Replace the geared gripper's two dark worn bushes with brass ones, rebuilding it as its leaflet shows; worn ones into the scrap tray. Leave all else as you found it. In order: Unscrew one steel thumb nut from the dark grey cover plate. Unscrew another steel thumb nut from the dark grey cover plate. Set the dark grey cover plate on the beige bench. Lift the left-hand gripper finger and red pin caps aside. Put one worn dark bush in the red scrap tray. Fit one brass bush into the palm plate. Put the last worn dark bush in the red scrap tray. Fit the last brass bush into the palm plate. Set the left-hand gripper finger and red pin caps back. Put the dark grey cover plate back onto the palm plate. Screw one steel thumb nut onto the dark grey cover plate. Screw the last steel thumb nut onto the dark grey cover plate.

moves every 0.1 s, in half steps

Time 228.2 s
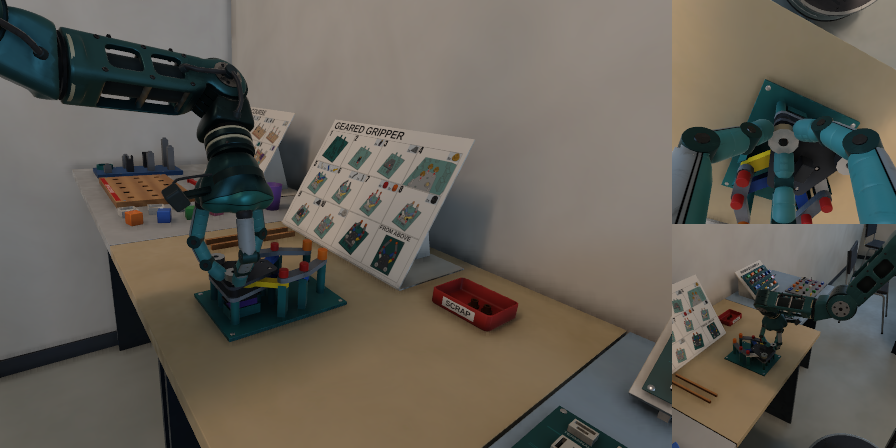C518 R470561372499600500457500590021t500481651i516509652m484509651e415489341

R501500498497610501500i484489491m517489490
R501500498500608500500i484489491m516489490
R501500498500608500500i484489490m516489490
R501498498500608500500i484489490m516489490
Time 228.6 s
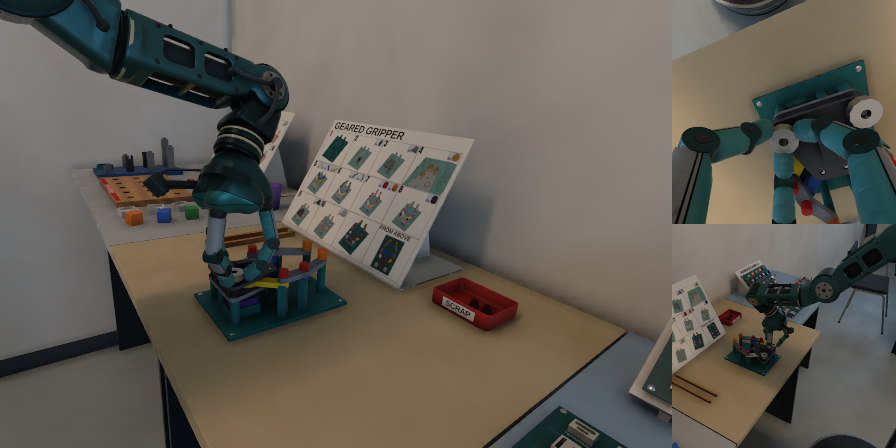C518 R470561372500600500534500594021t500481651i516509652m484509651e428479348

R501498498499610502500i484489490m516489490
R501500498499608502500i484489490m516489490
R501500498500608500500i484489490m516489490
R501500498501610498500i484489490m516489490
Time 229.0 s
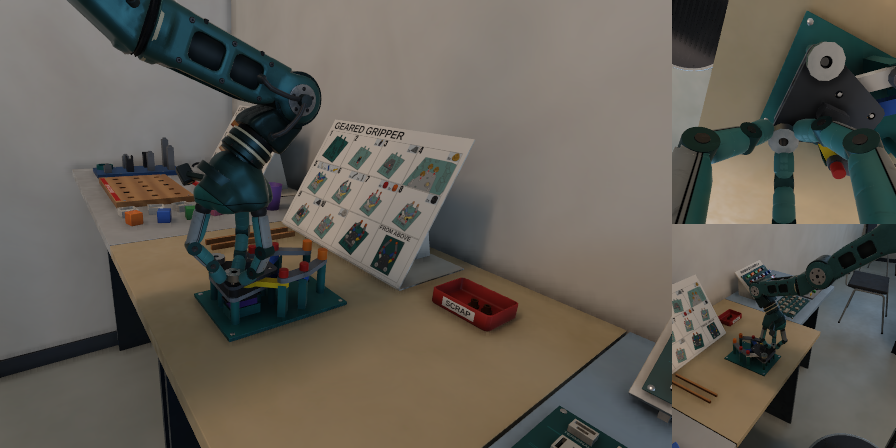C518 R470561372499600499591501542021t500481651i516509652m484509651e438472348

R501500498501610498500i484489490m516489490
R501500498500608500500i484489490m516489490
R501500498500608500500i484489490m516489490
R501500498499610497500i484489490m516489490
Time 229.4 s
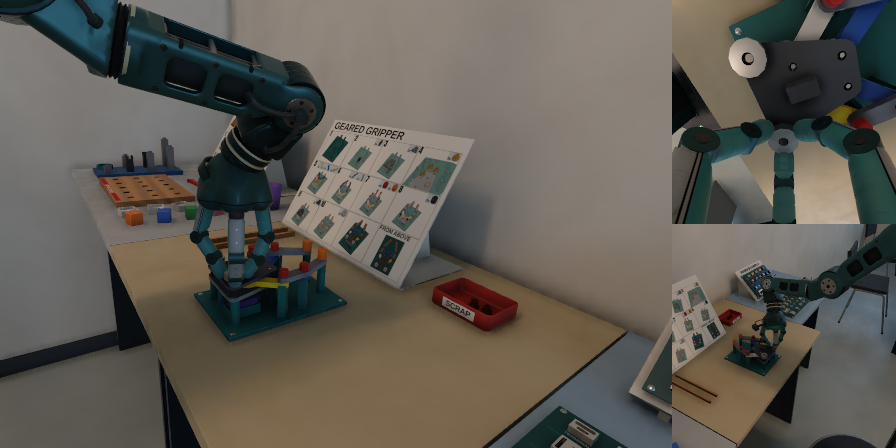C518 R470561372498600498594501465021t500481651i516509651m484509651e434480338

R501500498499610497500i484489490m516489490
R500500500501610496500i484489491m516488490
R500500500501610496500i484489491m516488490
R500500500501610496500i484489491m516488490
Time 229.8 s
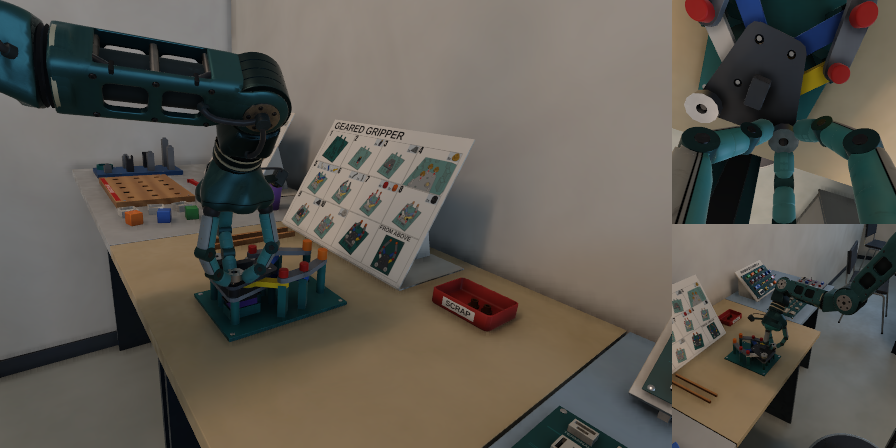C518 R470561372498600498550499413021t500481651i516509652m484509651e421490329

R501500498501610496500i484489490m516488490
R501500498501610496500i484489491m516488491
R501500498499610497500i484489491m516488491
R500500500499606497500i484489491m516488490
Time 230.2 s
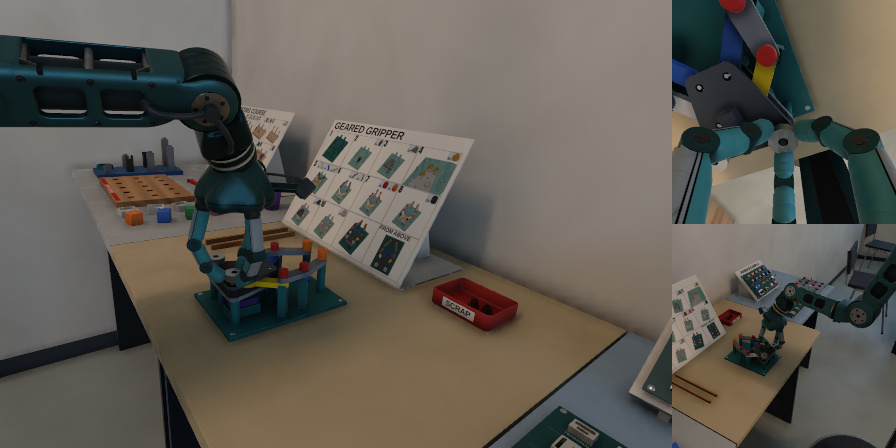C518 R470561372497600499463498407021t500481651i516509651m484509652e409496324

R500500500499600494500i485489491m516488490
R502498501499574494500i484489491m516488490
R503498499501536496500i484489491m516488490
Ri484489491m516488490
